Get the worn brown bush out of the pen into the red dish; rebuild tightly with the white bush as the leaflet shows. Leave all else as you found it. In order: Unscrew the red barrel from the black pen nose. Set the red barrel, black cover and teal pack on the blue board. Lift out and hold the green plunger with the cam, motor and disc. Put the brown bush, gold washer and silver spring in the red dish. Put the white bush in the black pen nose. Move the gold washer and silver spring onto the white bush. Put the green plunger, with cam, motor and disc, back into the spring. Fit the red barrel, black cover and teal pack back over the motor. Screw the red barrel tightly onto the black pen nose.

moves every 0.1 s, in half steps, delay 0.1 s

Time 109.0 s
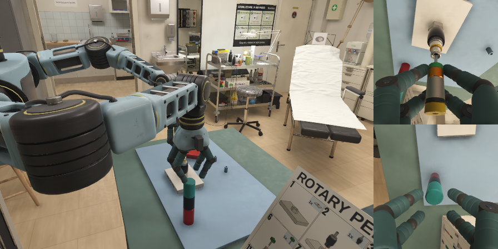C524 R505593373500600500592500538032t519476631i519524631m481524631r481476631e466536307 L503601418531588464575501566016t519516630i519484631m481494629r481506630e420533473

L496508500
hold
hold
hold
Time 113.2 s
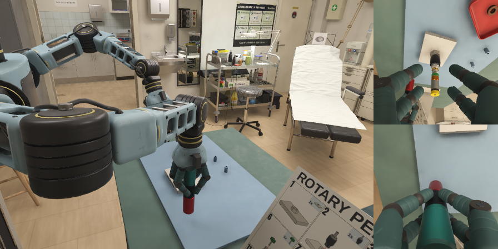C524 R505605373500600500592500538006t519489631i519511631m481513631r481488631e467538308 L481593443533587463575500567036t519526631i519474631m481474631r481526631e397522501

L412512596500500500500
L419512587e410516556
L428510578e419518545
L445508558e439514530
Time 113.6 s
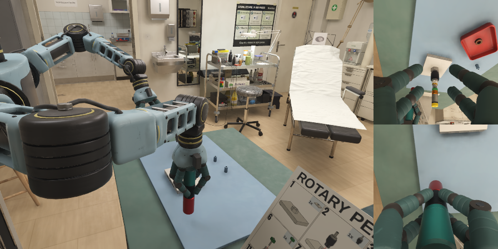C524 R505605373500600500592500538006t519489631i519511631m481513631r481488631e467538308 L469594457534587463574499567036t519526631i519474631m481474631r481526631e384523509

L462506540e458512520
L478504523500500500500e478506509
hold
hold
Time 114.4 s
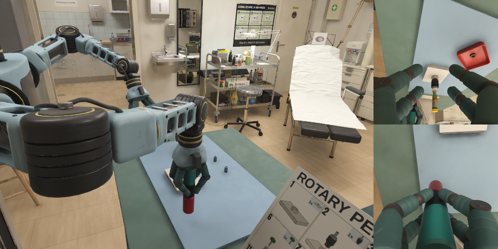C524 R504604375500600500592500539006t519489631i519511631m481513631r481488631e467537309 L461595465534587463575500567036t519526631i519474631m481474631r481526631e375525514

R492446558500488500500
R491432573500484500500
R489424583500482500500
R489418587502482499500
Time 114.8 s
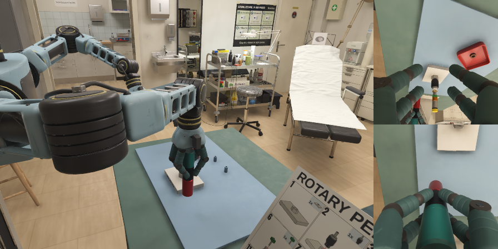C524 R504594386500600499589501547006t519489631i519511631m481513631r481488631e471533317 L461596465534587463575500567036t519526631i519474631m481474631r481526631e375525514

R488418590502482499500
R490418589502482499500
R490418589499482498500
R490418589499482498500
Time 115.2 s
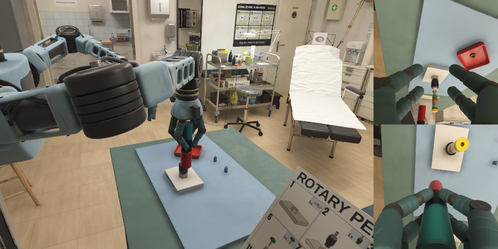C524 R502581401500600500583500556006t519489631i519511631m481512631r481488631e474527330 L461596466534587463575500567036t519526631i519474631m481474631r481526631e375525513

R487420588500482500500
R487428588502480499500
R487442583502480499500
R492478563501482497500
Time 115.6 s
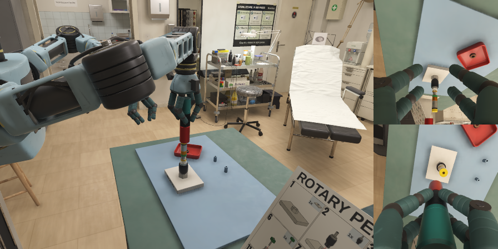C524 R501568416500600499576500565006t519489631i519511631m481512631r481488631e474522345 L461596466534587463575500567036t519526631i519474631m481474631r481526631e375525514

R494514537502486499500
R496534514502490499500
R498534501e504510503
R498520496e500502500
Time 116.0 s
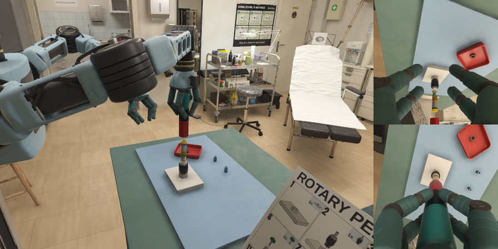C524 R500572421500600500572500570006t519489631i519511631m481512631r481488631e475524349 L461596466534587463575500567036t519526631i519474631m481474631r481526631e375525514

hold
hold
R497498499
hold
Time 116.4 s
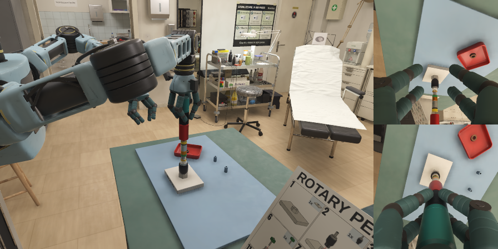C524 R500573421501600500572500570006t519489631i519511631m481512631r481488631e474523348 L461595466534587463575500567036t519526631i519474631m481474631r481526631e375525514

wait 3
R498500496
hold
R500500496
R498498496
hold
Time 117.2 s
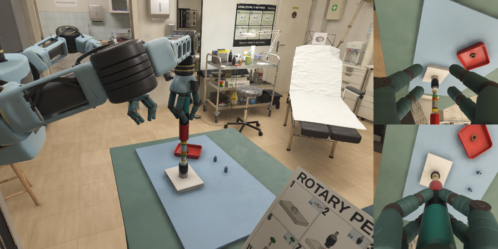C524 R500573421501600500572500570006t519489631i519511631m481512631r481488631e474524348 L461596466534587463575500567036t519526631i519474631m481474631r481526631e375525514

hold
hold
R497510499
R497522499
R497536499
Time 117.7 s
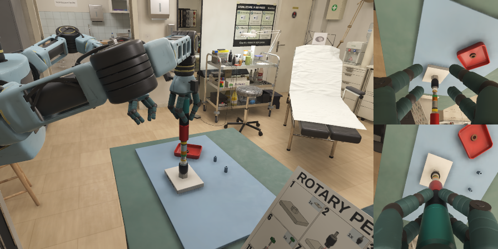C524 R500575421500600500572500570006t519489631i519511631m481512631r481488631e475524348 L461595466534587463575500567036t519526631i519474631m481474631r481526631e375525514

R498544496
R498550496
R498550496
R499544498
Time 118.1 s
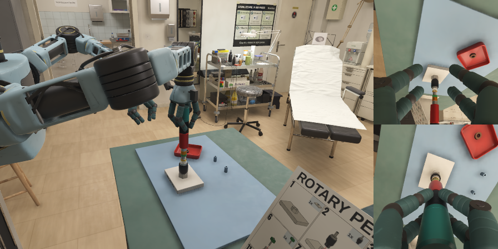C524 R500583421500600500572500570006t519489631i519511631m481512631r481488631e476527348 L461596466534587463575500567036t519526631i519474631m481474631r481526631e375525514

R497536499
R497522499i501496498m501494498r501506497
hold
hold
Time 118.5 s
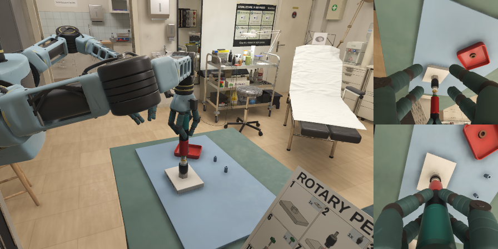C524 R500588421500600500572500570006t519489631i519511631m481512631r481488631e476529348 L461596466534587463575500567036t519526631i519474631m481474631r481526631e375525514

hold
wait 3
R496504497i501495498m501494498r501506498
R496510497i501495498m501494498r501506498
R499510498i501495499m501494498r501506498
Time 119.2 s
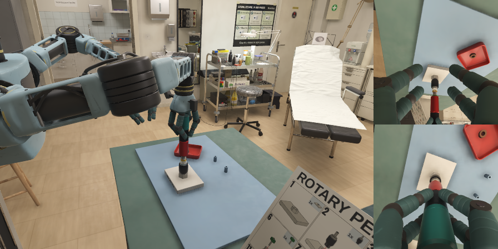C524 R500588421501600500572500570006t519489631i519511630m481512631r481488631e476530347 L461596466534587463575500567036t519526631i519474631m481474631r481526631e375525514

R499506498i501496499m501494498r501506498
Ri501496499m501495498r501506498
Ri501496498m501495498r501506498
Ri501495498m501495498r501506498
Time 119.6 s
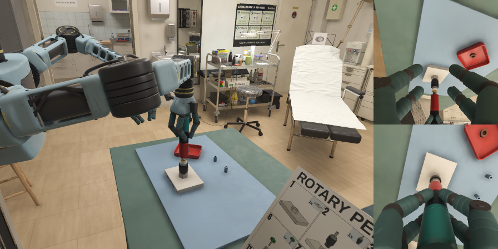C524 R500590421501600500572500570006t519489631i519511631m481512631r481488631e477530347 L461596466534587463575500567036t519526631i519474631m481474631r481526631e375525514

Ri501495498m501494498r501506498
Ri501496498m501494498r501506498
Ri501496498m501494498r501506498
Ri501496498m501495498r501506498
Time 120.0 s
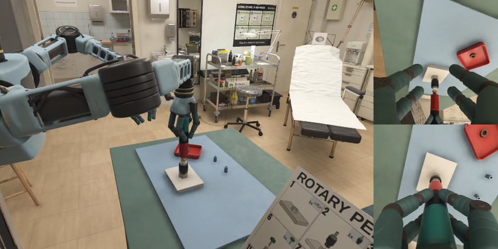C524 R500590421501600500572500570006t519489631i519511631m481512631r481488631e477530347 L461596466534587463575500567036t519526631i519474631m481474631r481526631e375525514

Ri501496499m501495498r501506498
Ri501496499m501495498r501506498
R499500498i501496499m501494498r501506498
R499504498i501495498m501494498r501506498
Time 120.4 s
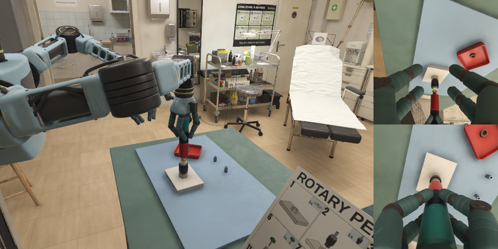C524 R500590421501600500572500570006t519489631i519512631m481512631r481488631e477530347 L461596466534587463575500567036t519526631i519474631m481474631r481526631e375525514

R499510498i501495498m501494498r501506498
R496514497i501495498m501494498r501506498
R496518497i501496498m501494497r501506497
R496520497i501496498m501495497r501506497
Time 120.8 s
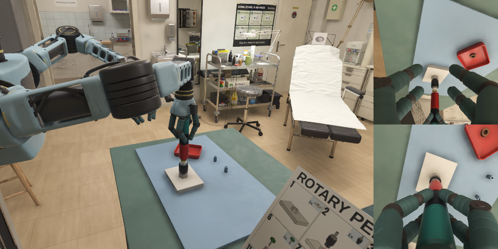C524 R500592421501600500572500570006t519489631i519511631m481512631r481488631e477531347 L461596466534587463575500567036t519526631i519474631m481474631r481526631e375525514

R498520496i501496499m502495498r501506498
R499516498i502496498m502495498r502506498
Ri502496498m502495498r502506498
R497502499i502495498m502494498r502506498
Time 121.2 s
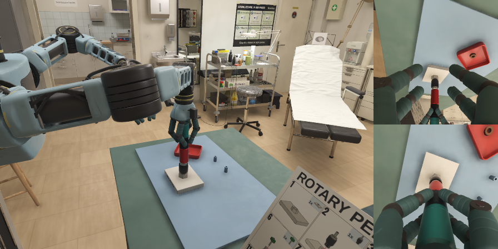C524 R500595421500600500572500570006t519489631i519511630m481512631r481488631e477533347 L461596466534587463575500567036t519526631i519474631m481474631r481526631e375525514

Ri502496499m502494498r502506498
Ri502496499m502494498r502506498
Ri502496499m502495498r502506498
Ri502495498m502495498r502506498
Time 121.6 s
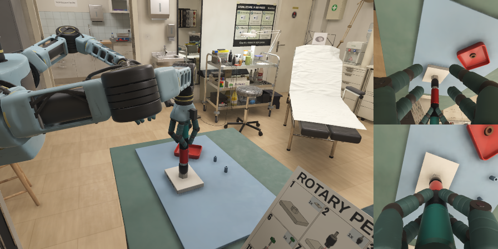C524 R500595421501600500572500570006t519489631i519511631m481512631r481488631e477533347 L461596466534587463575500567036t519526631i519474631m481474631r481526631e375525514

Ri502495498m502495498r502506498
Ri502495498m502495498r502506498
Rt499503499i502496498m502495498r502506497
Ri502496498m502495498r502506497
Ri502496498m502495498r502506497
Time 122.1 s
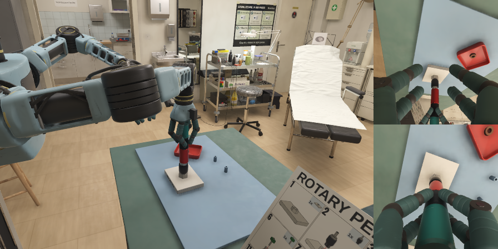C524 R500595421501600500572500570006t519489631i519511630m481512631r481488631e477533347 L461596466534587463575500567036t519526631i519474631m481474631r481526631e375525514

Ri502495498m502494498r502506498
Ri502495498m502494498r502505498
R496498497i502495498m502494498r502505498
Ri502495498m502494498r502506498
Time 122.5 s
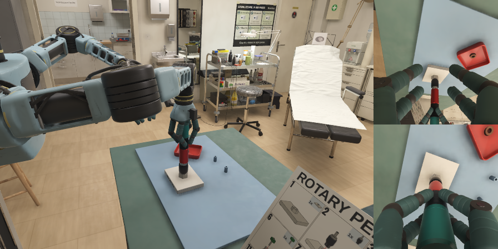C524 R500595421501600500572500570006t518489631i519511630m481513631r481488630e477533347 L461596466534587463575500567036t519526631i519474631m481474631r481526631e375525514

Ri502495498m502494498r502506498
R496498497i501495498m502494498r501506498
Ri501496499m501494498r501506498
Ri501496499m501494498r501506498
Ri501495498m501494498r501506498
Ri501495498m501494498r501505498
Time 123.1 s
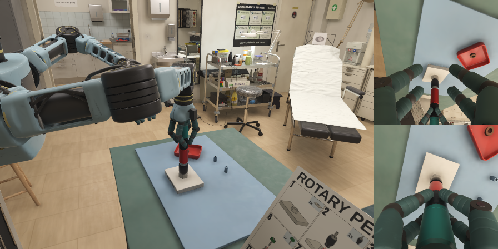C524 R500596420501600500572500570006t518489631i519512630m481513631r481488630e477533347 L461596466534587463575500567036t519526631i519474631m481474631r481526631e375525514

Ri501495498m501494498r501505498
Ri501495498m501494498r501505498
Ri501495498m501494498r501505498
Ri501495498m501494498r501505498
Ri501496498m501494498r501506498
R497500499i501496498m501494498r501506498
R497506499i501496498m501494498r501506498
R497512499i501495499m501494498r501505498
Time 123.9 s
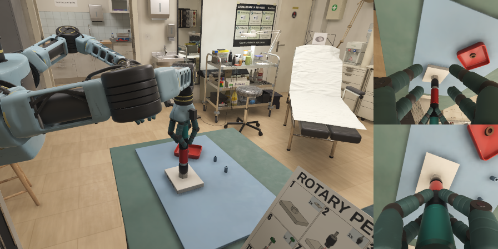C524 R500596421501600500572500570006t518489631i519511630m481513631r481488631e477533347 L461596466534587463575500567036t519526631i519474631m481474631r481526631e375525514

Ri501495499m501494498r501505498
Ri501495499m501494498r501506498
Ri501495498m501494498r501506498
Ri501496498m501494498r501506498
R499500498i501496498m501494498r501506498
Ri501496498m501494498r501506498
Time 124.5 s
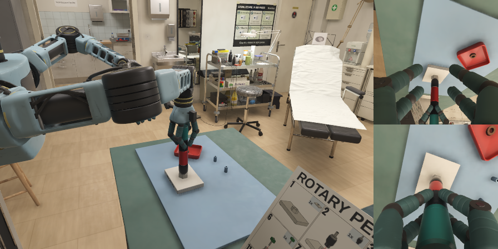C524 R500597421501600500572500570006t518489631i519511630m481513631r481488631e477534347 L461595466534587463575500567036t519526631i519474631m481474631r481526631e375525514

Ri501495498m501494498r501505498
Ri501495498m501494498r501505498
Ri501495498m501494498r501505498
Ri501496498m501494498r501505498
R497500499500520500500i501496499m501494498r501505498
R497500499500562500500i501496499m501494498r501505498e498492505
R497500499500602500500i501496499m501494498r501505498
R498500496500626500500i501495498m501494498r501505498
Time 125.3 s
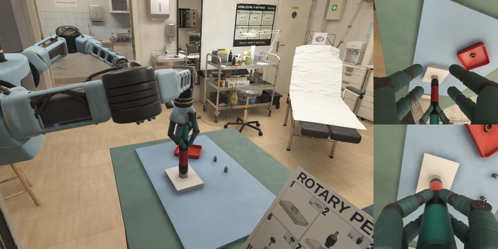C524 R500597421500600500584500555006t518489631i519511630m481513631r481488631e477533348 L461595466534587463575500567036t519526631i519474631m481474631r481526631e375525514

R498500496502634499500i501496498m501494498r501505498
R498500496502636499500i501496498m501494498r501505498e496488502
R499500498502636499500
R497498499500634500500
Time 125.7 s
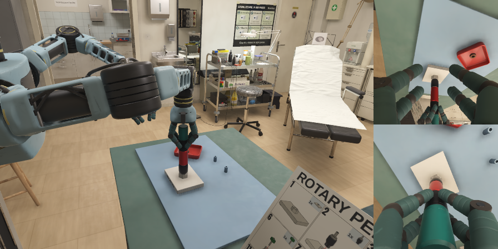C524 R500597421501600500600499491006t518489631i519511630m481513631r481488630e477531348 L461596466534587463575500567036t519526631i519474631m481474631r481526631e375525514

R499498498500634500500
R497500499502636499500e496486505
R499500498502636499500
R496500497502636499500
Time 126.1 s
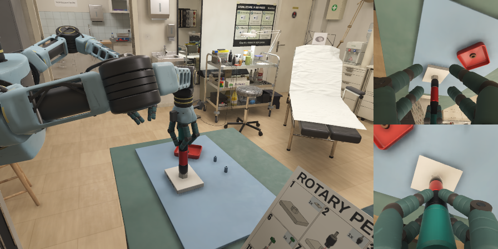C524 R500598421501600500555499417006t518489631i519511630m481513631r481488630e476528349 L461596466534587463575500567036t519526631i519474631m481474631r481526631e375525514

R496500497500636500500
R496500497500636500500e495486507
R499500498500636500500
R499500498502636499500
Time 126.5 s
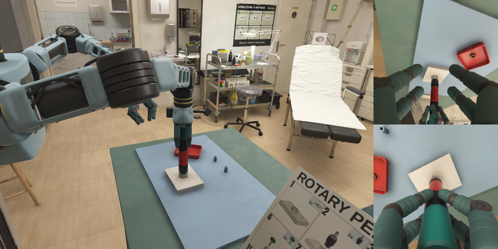C524 R500598421501600500489500401006t518489631i519511630m481513631r481488630e476527349 L461595466534587463575500567036t519526631i519474631m481474631r481526631e375525514

R499500498502636499500
R497500499502636499500e493482513
R497500499501636502500
R497500499501634502500
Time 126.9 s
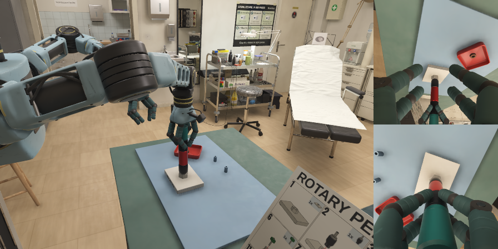C524 R500598421501600500421501438006t518489631i519511630m481513631r481488630e475524350 L461595466534587463575500567036t519526631i519474631m481474631r481526631e375525514

R499500498500634500500
R499500498500636500500
R499500498500636500500e497494506
R499500498502636499500
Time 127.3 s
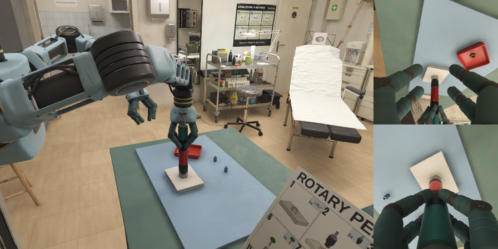C524 R500598421501600499401501512006t518489631i519511630m481513631r481488630e473521352 L461596466534587463575500567036t519526631i519474631m481474631r481526631e375525514

R499500498502636499500e501504502
R496500497502636499500
R496500497501616502500t500502499i500498499m500497499r500503499
R499500498501574502500t500501500i500499500m500499500r500501500
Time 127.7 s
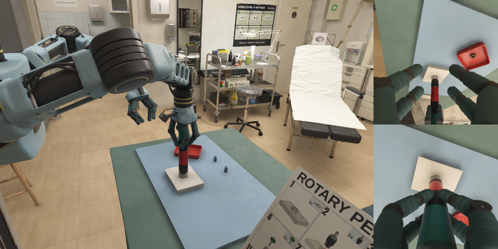C524 R500598421501600500439501580006t518489631i519511630m481513631r481488630e473520352 L461596466534587463575500567036t519526631i519474631m481474631r481526631e375525514

R499500498t500498500i500502500m500502500r500498500
Rt500496500i500504500m500504500r500496500
Rt500492500i500507500m500507500r500493500
Rt500491500i500509500m500507500r500492500
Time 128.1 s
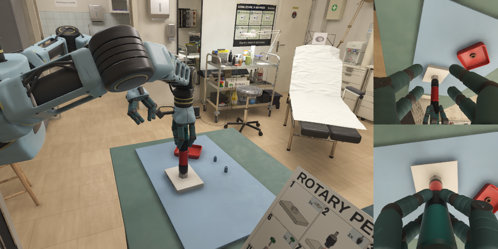C524 R500598421500600500468500595011t518487631i519514630m481515631r481486630e473520352 L461596466534587463575500567036t519526631i519474631m481474631r481526631e375525514

Rt500494500i500505501m500504500r500493500
Rt500498500m500501500r500498500
R497498499499480498500
R497498499499438498500
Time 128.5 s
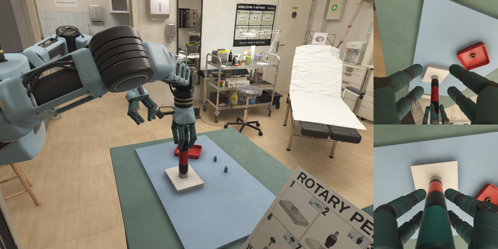C524 R500598421500600500468500595024t518480631i519520631m481520631r481479631e473520352 L461596466534587463575500567036t519526631i519474631m481474631r481526631e375525514

R497500499500398500500
R499500498500372500500
R498500496500364500500
R498498496500362500500
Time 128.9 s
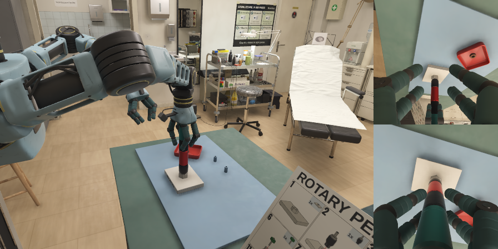C524 R500598421500600500428501570024t518480631i519520631m481520631r481480631e474522351 L461595466534587463575500567036t519526631i519474631m481474631r481526631e375525514

R496500497500364500500
R499498498499364498500
R499500498499362498500
R499498498499362498500
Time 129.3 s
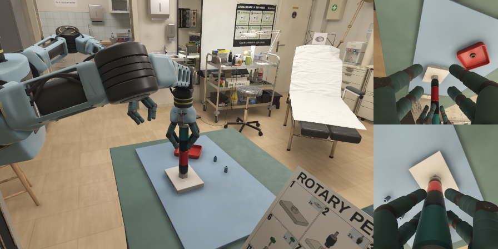C524 R500598421500600500400500497024t518480631i519520631m481520631r481480631e475526350 L461595466534587463575500567036t519526631i519474631m481474631r481526631e375525514

R499500498498362501500e504516500
R497498499498364501500
R497500499500362500500
R497500499500362500500
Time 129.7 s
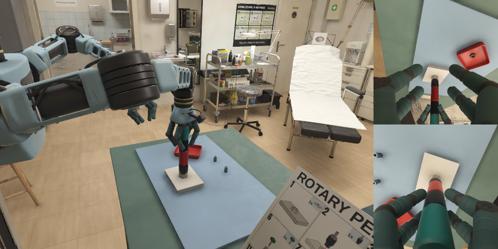C524 R500598421500600499433500425024t518480631i519520631m481520631r481480631e476528349 L461595466534587463575500567036t519526631i519474631m481474631r481526631e375525514

R498500496500362500500
R498500496499362498500e503510501
R499498498500364500500
R499498498500364500500
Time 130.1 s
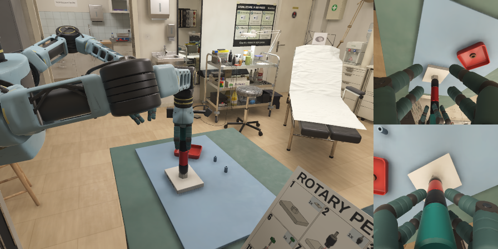C524 R500598421500600499508499400024t518480631i519520631m481520631r481480631e477531348 L461596466534587463575500567036t519526631i519474631m481474631r481526631e375525514

R499498498500362500500
R498500496500362500500
R496500497500362500500e502508499
R497500499500362500500
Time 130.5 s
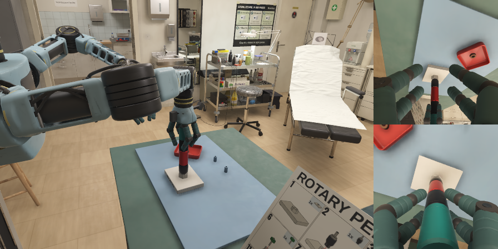C524 R500598420501600500583499444024t518480631i519520631m481520631r481480631e477533348 L461595466534587463575500567036t519526631i519474631m481474631r481526631e375525514

R497498499500362500500
R499498498500362500500
R499498498499364498500
R499500498499364498500
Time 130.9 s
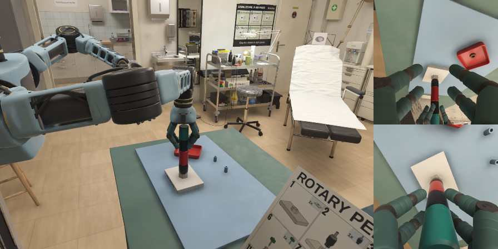C524 R500598421500600500599500512024t518480631i519520631m481520631r481480631e477534347 L461595466534587463575500567036t519526631i519474631m481474631r481526631e375525514

R497500499497384499500
R497500499498424501500
hold
hold
